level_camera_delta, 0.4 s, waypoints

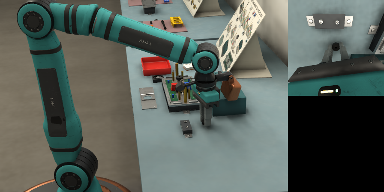R 166 763 1374, 0 100 0, -31 0 95, 23. Base. Camera 782, -2 43 90, 100 5 0

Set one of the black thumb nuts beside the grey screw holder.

R500503501500500500477 B500500500
